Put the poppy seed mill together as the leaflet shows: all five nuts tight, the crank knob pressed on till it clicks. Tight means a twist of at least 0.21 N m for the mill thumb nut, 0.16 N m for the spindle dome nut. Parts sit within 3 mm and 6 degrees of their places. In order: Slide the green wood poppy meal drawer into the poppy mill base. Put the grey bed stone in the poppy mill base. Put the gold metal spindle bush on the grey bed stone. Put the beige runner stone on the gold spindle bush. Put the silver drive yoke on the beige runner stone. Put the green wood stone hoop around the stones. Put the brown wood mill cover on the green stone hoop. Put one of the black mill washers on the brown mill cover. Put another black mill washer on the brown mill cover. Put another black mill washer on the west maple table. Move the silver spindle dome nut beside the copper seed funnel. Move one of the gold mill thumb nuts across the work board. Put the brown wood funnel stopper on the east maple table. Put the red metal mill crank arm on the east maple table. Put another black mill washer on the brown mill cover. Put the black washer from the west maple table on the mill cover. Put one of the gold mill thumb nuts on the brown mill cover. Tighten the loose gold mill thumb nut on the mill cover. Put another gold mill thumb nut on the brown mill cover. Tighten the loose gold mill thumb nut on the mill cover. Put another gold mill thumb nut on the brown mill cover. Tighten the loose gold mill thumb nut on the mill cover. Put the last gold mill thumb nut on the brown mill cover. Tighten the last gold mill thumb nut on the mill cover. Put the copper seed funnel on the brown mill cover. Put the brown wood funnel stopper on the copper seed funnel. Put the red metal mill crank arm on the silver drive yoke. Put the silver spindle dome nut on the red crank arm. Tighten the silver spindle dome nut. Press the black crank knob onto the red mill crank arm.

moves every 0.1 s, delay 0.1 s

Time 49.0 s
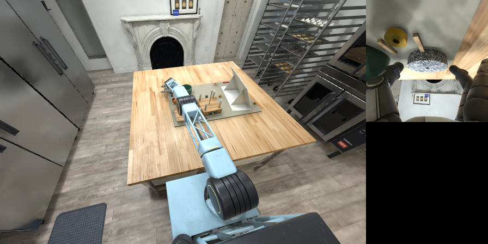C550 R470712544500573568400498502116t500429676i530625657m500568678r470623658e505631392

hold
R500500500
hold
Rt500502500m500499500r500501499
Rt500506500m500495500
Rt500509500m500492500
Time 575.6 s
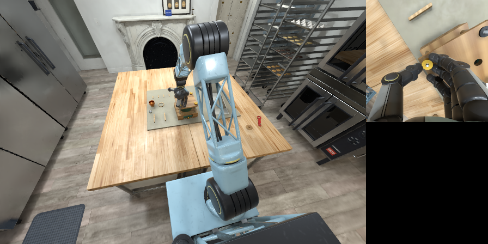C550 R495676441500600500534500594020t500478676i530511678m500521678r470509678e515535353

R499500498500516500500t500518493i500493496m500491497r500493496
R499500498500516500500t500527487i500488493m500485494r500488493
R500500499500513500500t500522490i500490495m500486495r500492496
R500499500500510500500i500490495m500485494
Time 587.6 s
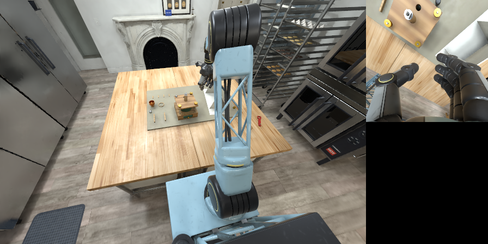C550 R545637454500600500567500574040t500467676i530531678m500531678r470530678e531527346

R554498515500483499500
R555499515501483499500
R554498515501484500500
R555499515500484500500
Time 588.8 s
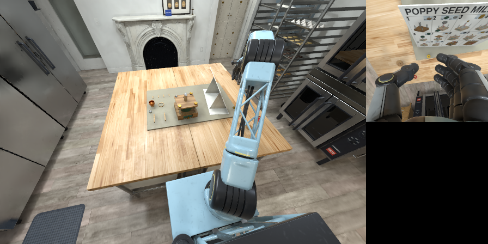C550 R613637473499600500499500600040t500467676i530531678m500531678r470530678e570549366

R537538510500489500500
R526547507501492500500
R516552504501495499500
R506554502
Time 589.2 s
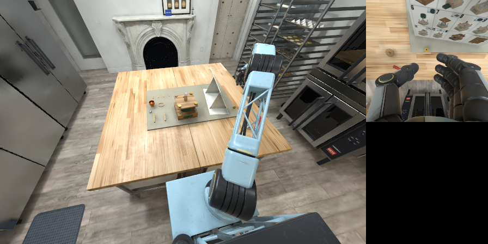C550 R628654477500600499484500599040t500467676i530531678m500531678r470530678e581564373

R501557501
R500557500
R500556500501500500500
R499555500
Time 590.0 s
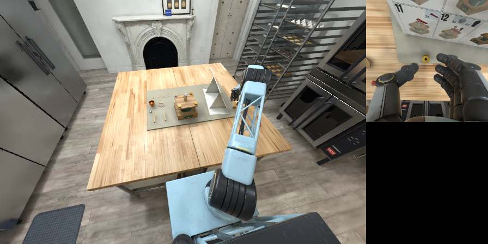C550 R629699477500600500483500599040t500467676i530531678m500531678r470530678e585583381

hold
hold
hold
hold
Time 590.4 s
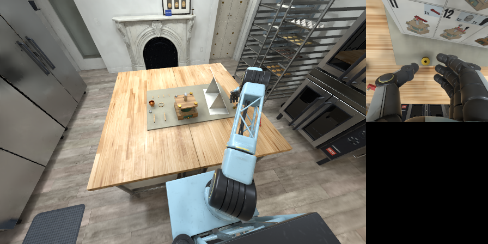C550 R629702477500600500483500599040t500467676i530531678m500531678r470530678e586585382

hold
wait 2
R501510498
R501519497
R502525497
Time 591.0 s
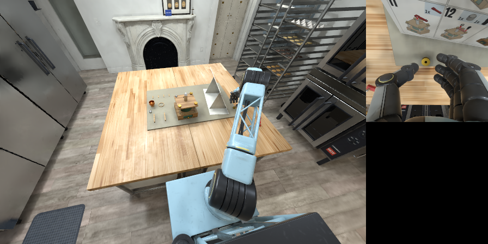C550 R629705477500600500483500599040t500467676i530531678m500531678r470530678e586586382

R501522498
R501517499
R500512500
R500506500
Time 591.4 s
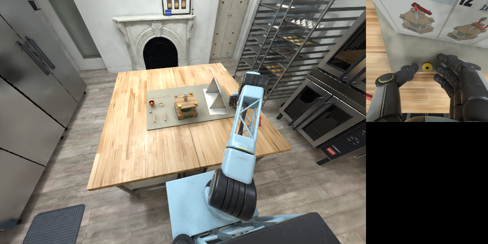C550 R630713476500600500483500599040t500467676i530531678m500531678r470530678e587591383

hold
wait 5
Rt500503500i500496500m500497500r500496500
Rt500507500i500493500m500493500r500494500
Rt500510500i500490500m500490500
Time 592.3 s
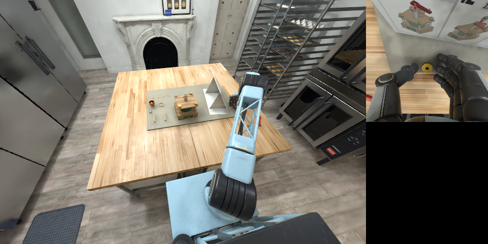C550 R630713476500600500483500599039t500468676i530529678m500530678r470528678e587591384

Rt500505500i500495500m500495500r500494500
Rt500506500i500495500m500501500r500495500
Rt500507499m500502500r500496500
hold
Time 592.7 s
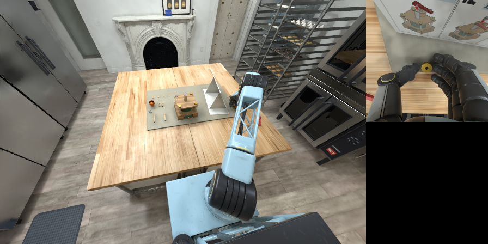C550 R630713476500600499483501599031t500470677i530521678m500525678r470522678e587591384

Rt500507499
Rt500504499i500499500m500498500r500498500
Rt500509497i500497499m500496499r500496499
Rt500513496i500495498m500494498r500494498
Rt500514496i500495498m500494498
Ri500496499r500496499
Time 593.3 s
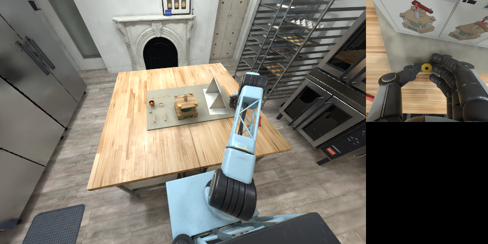C550 R630714476500600499483501599024t500475675i530517677m500523678r470517677e587592384

Rt500509497m500494498
Ri500498500m500493499
Rr500499500
Rt500508498
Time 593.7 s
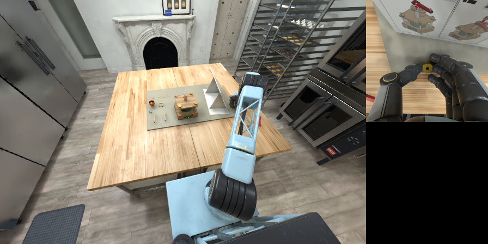C550 R630714476500600500483500599023t500477675i530514676m500523677r470513676e587591384

Rt500507498m500494499
Rt500506498m500495499
R499499501t500505499i500501501r500501501
R499492501t500504499m500496499
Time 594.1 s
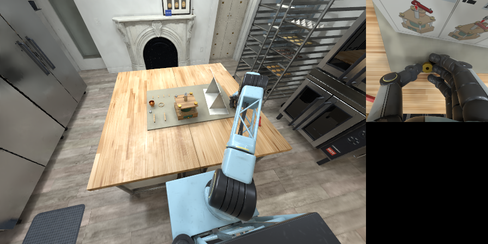C550 R630714476500600500483500599022t500477675i530513676m500523678r470513676e587591384

R499481500t500502500i500502501m500496499r500502501
R500469499t500501500m500496499r500502500
R500459500i500502500
R500450501t500501499m500497499r500502500
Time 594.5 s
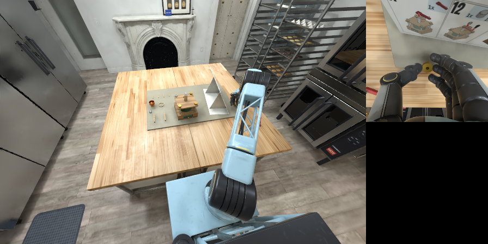C550 R630704476500600500483500599024t500476676i530515677m500524678r470515677e586586382

R500444500
R500441499m500495498
R500442500t500504499i500499500m500494498r500499500
R500443500t500507498i500498499m500493498r500497499
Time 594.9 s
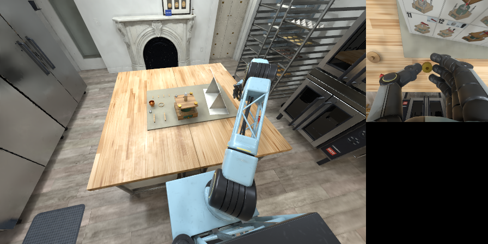C550 R630681476500600501483499599024t500476675i530516677m500523678r470516677e584575378

R500443500t500509497i500497499m500493498r500496499
R500442500t500508498
R499442500499499500500t500506498r500499500
R496443500499498500500t500504499m500494498
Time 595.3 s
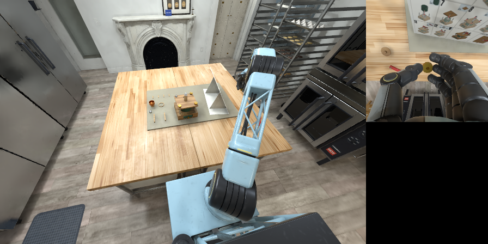C550 R630656476500600501483500599022t500478675i530513676m500524678r470513677e583566373

R489446500499494500500t500503500i500501501m500494499r500501501
R479449500500488500500t500502500r500502501
R467458500500481500500t500501500m500495499
R455472500500475500500i500501500
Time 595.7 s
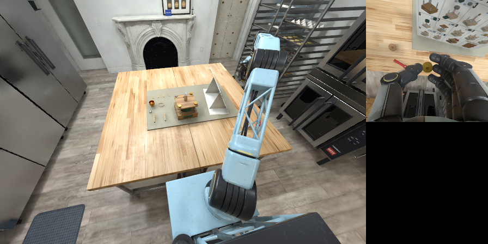C550 R623634476500600501471500596023t500477676i530514677m500524679r470514677e580559370

R447487501499470500500t500501499r500501500
R443499501499468500500t500501500i500501501m500496499
R443506500499468500500t500501500i500501501r500501500
R443509500500468501500t500501500m500497499r500501500
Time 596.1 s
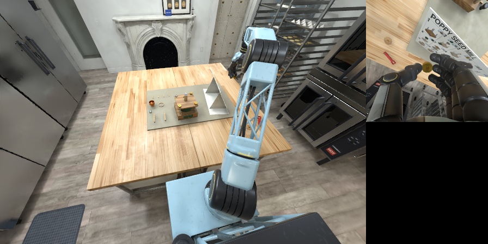C550 R601630476501600500433500574024t500476676i530515678m500524678r470515677e572550366

R444510500500468501500i500501500
R444510500500468500500
R444510500500468500500t500501500
R443510500500468500500
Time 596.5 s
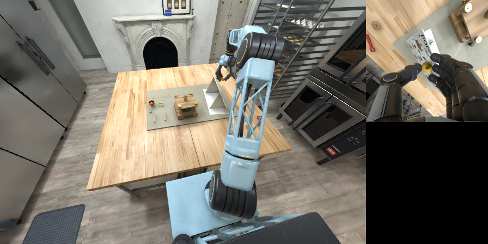C550 R577634476501600500406501534024t500476676i530516678m500523678r470516678e564545364

R444510500500468501500r500501500
R443510500500468501500
R444510500500468500500
R443511500500468500500
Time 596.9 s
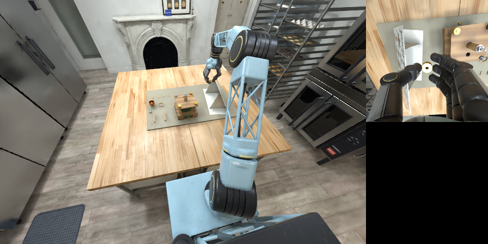C550 R553639476500600500401500487025t500475676i530516678m500523678r470516678e558544364

R444511500500468501500
R444511500500468501500
R444510500500468501500
R443510500501468500500
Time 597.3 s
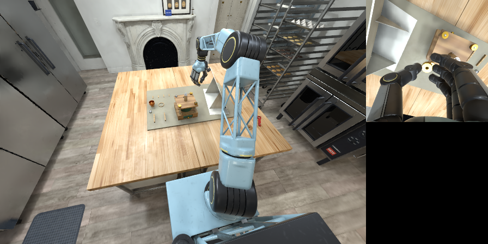C550 R529643476500600500418500443025t500475676i530517678m500523678r470517678e551545367

R443510500501468500500
R444512499500469501500
R446515500500469501500
R447519500501469500500
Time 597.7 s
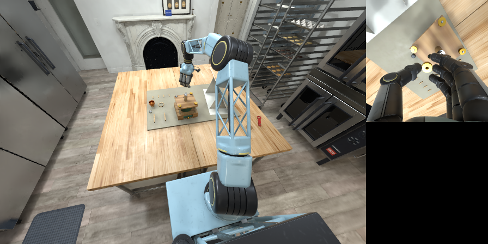C550 R505648476500600500453500412025t500475676i530517678m500523678r470517678e544550371

R451525500501472500500
R458533500500477501500
R473535500500484501500
R487530499500492501500
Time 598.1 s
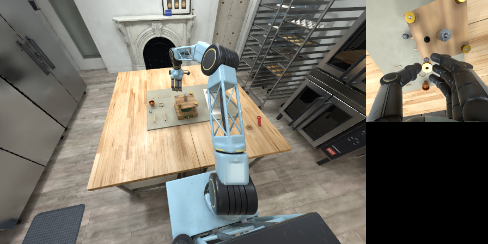C550 R486660476500600499490499401025t500475676i530517678m500523678r470517678e537559377

R496518499501498500500
R499507500
hold
hold
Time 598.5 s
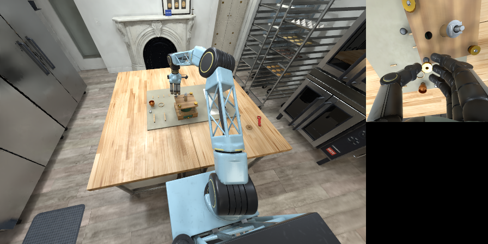C550 R484667476500600500494500400025t500475676i530517678m500523678r470517678e535563379

hold
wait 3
R500505500
R500511501500499500500
R500512501
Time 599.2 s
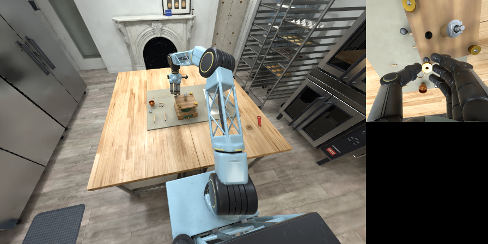C550 R484667477500600500494500400025t500475676i530517678m500523678r470517678e535563379

R500509500
R500506499
R500505500
R500503500i500503500r500503500
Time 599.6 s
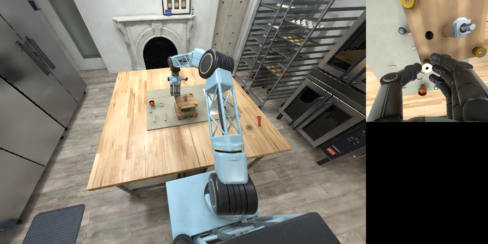C550 R484672477500600500495500400024t500475676i530517678m500522678r470517678e535565380

R500501500t500502499m500499500
Ri500503500
hold
Rt500501500
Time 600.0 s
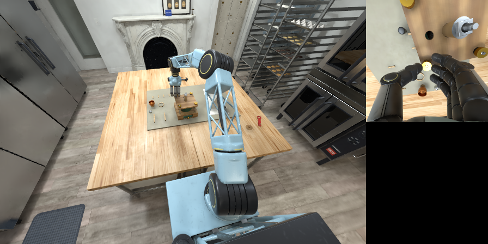C550 R484673477500600500495500400020t500477676i530520678m500521678r470519678e535565381

hold
hold
Rt500496500i500504500m500504500r500505500
Rt500492500i500508500m500507500r500508500
Rt500492500i500508500m500507500r500508500
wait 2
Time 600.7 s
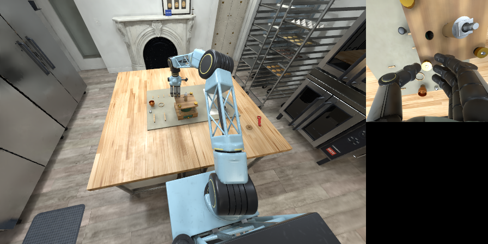C550 R484673477500600500495500400031t500472676i530526678m500526678r470526678e535565381

hold
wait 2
R500502500
R500504500
R500506500
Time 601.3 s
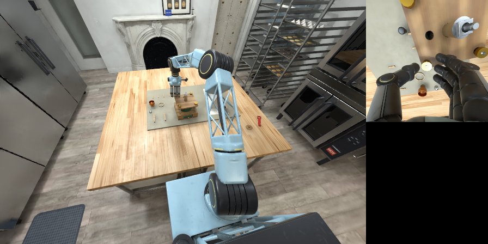C550 R484673477500600500495500400035t500469676i530528678m500528678r470528678e535565381

R500507501
R501505500
R501503500
hold
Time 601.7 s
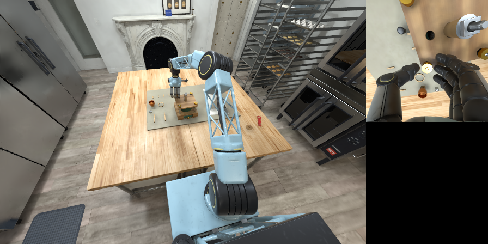C550 R484676477500600500495500400035t500469676i530529678m500528678r470528678e534566381

R500500500
hold
Rt500503500i500497500m500497500r500497500
R500500500500501500500t500505500i500495500m500496500r500496500
Ri500495500m500496500
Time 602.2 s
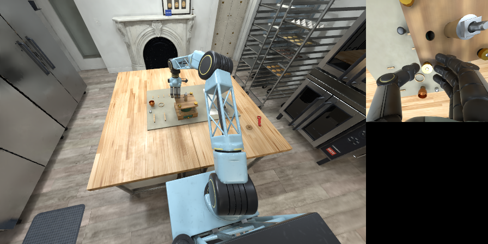C550 R484676477500600500495500400033t500471676i530527678m500527678r470527678e534566381

R500500500500501500500t500505500i500495500m500496500r500496500
R500499499500502500500t500505500i500496500m500496500r500496500
R500499499500502500500i500497500m500496500r500496500
R500500500500505500500t500502499i500499500m500499500r500501500
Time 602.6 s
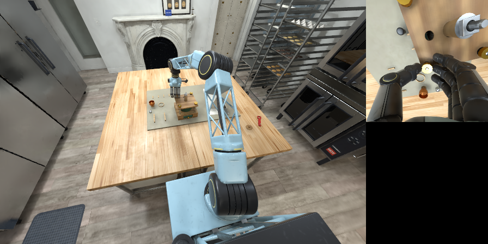C550 R484676477500600500492500400024t500476676i530521678m500523678r470522678e534566381

R500500500500510500500t500506498i500498499m500498499r500499500
R500500500500516500500t500510496i500496498m500496498r500497499
R500500499500522500500m500495498
R500499499500531500500t500510497i500496499m500493498r500496499
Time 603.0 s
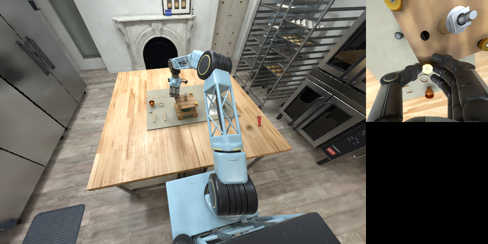C550 R484676477500600500475500403022t500478675i530518677m500523678r470520677e533566381

R500499499499539500500
R500499499499544500500
R499499499500546500500i500499500m500492498
R499499499500547500500t500508497
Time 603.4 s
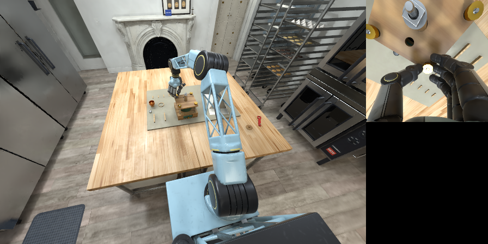C550 R484676477500600499426500433021t500479675i530516676m500523678r470518677e529565380

R499499499500547500500
R499499499500546499500t500506498m500493498
R498499499500546499500i500501500r500501500
R498499499500546500500t500505498
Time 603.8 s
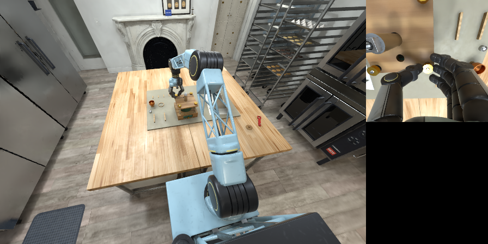C550 R484676477500600500400500495022t500478675i530515676m500523678r470517677e523563378

R499499499500546500500i500501501
R499499500500546500500t500506498
R498499500500546500500t500507498e481499495
R499499500500546500500
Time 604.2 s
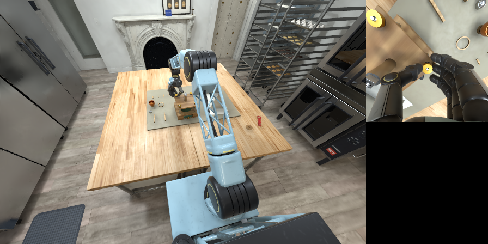C550 R484676477500600500420500560022t500478675i530516677m500523678r470518677e516562376

R498500500500545500500
R499500500500545500500t500506498
R499499500500546500500m500494499
R498500500500546500500
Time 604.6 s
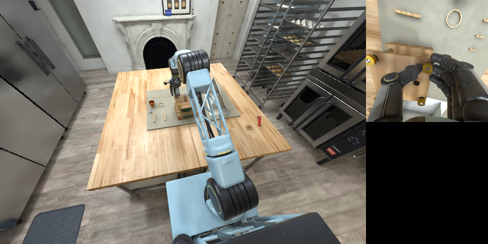C550 R484676477500600500474500597022t500478676i530516677m500523678r470518677e509562374

R499500500500546500500t500505499i500501500
R499500500500546500500m500494498
R499500500500546500500t500504499r500501501
R499500500499546500500t500503499m500495499
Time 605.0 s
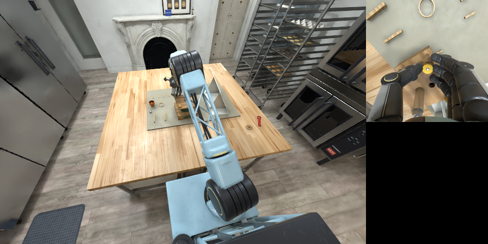C550 R484676477500600500541500591022t500478676i530517677m500523678r470518677e503562372

R499500500499546500500i500501500m500496499r500501501
R500500500500546499500t500502499r500501500
R499500499500546499500t500501499
R499501499500545500500
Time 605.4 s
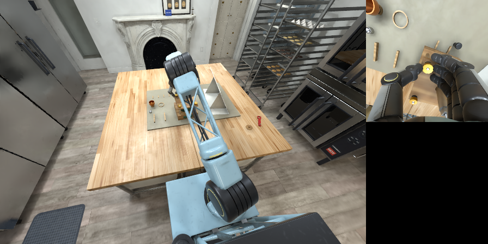C550 R484676477500600500590500544023t500478676i530518677m500524679r470520678e497564371

R500501500500545500500m500494498
R500500499500546500500t500503499i500499500m500492498r500499500e482508496
R499500499500546500500t500506499i500498500m500491498r500498500
R499500499500546500500t500507498m500491497r500498499
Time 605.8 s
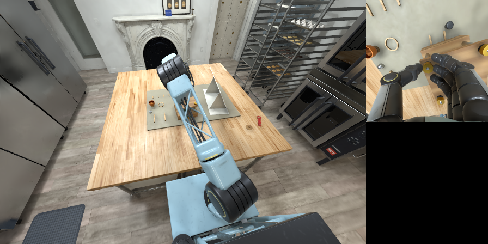C550 R484676477500600500598500478023t500478675i530518677m500524679r470520677e491567369

R500500499499541500500t500505499m500492498
R500501499499535500500r500499500
R499501499500522500500t500503499m500493498r500501500
R499500499500509500500t500502499i500501500m500494498
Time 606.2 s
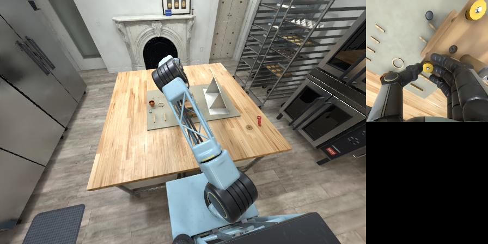C550 R484676477500600500571500429022t500479676i530516677m500524679r470518677e486570368

Rt500501500r500502501
Ri500502501m500495499
hold
Rt500501500i500501500m500498500r500499500
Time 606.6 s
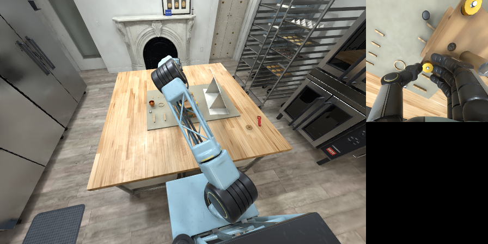C550 R484676477500600500568500426023t500477676i530518678m500524679r470520678e485570368

R500501500500498500500t500500499i500499499m500500499r500499499
R500500500500495500500i500500499m500501499r500500499
R500500500500492500500t500499500m500501500
R500500500500487500500t500499500i500502500m500501500r500502500
R500500500500482500500t500497500i500503500m500502500r500503500
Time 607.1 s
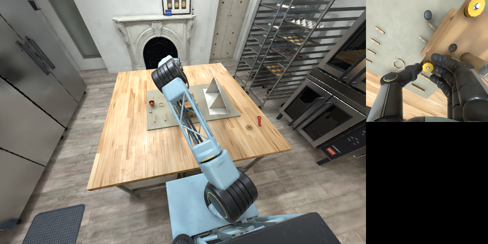C550 R484676477500600500572500431025t500477676i530517677m500525678r470519677e486570368

R501500500500472500500t500494500i500507500m500505500r500506500
R501500500500462500500t500493500i500509501m500505500r500507501
R501499500500457500500m500503500
R500499499501456500500m500500499
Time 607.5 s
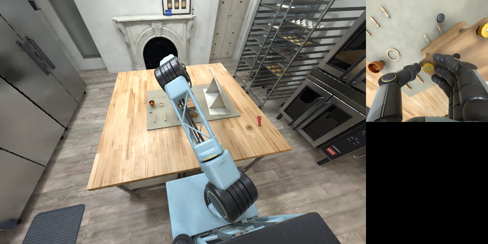C550 R484676477500600500594500465034t500472676i530524677m500529679r470525677e489568369

R501499499501455500500m500498499r500502500
R501499499500454500500i500501500m500499500
R501500500500454500500i500501500r500501500
R500500500500454501500
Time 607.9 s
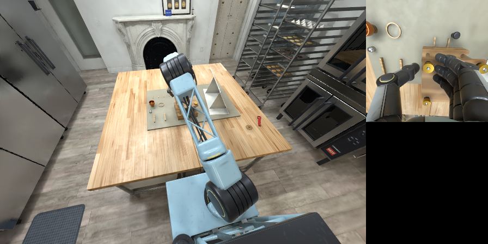C550 R484676477501600500595499531036t500469676i530528678m500529678r470528678e495565370

R501499500500453501500
R501499500500453500500
R501500500500453500500
R500500500500454500500
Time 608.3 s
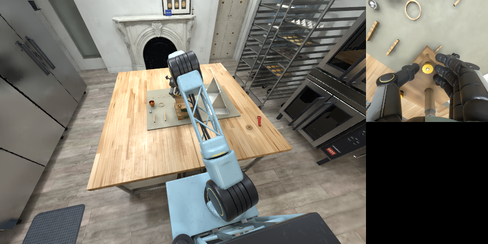C550 R484676477500600500554500584037t500469676i530528678m500529678r470528678e501563371

R501500500500454500500
R501499500500453500500
R500499500500453500500
R501500500500454500500e512499504
